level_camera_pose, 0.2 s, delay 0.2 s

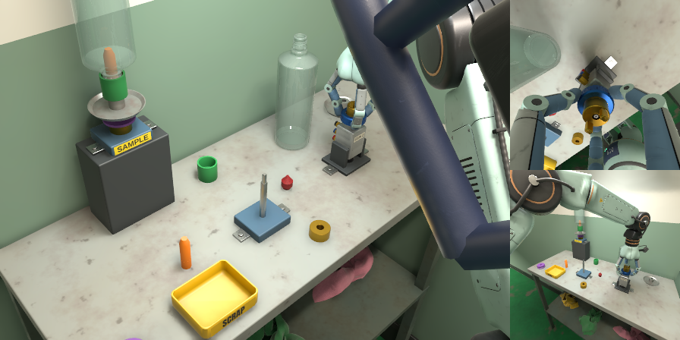R 210 587 888, -1 100 0, 83 1 -56, 43, tips 0 -29 146, 28 13 146, -23 16 145. Base. Camera 705, 2 64 77, 100 -3 0
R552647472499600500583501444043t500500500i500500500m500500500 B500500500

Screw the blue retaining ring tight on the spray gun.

R553647472499600500577501437028t500524489i466490484m524478484
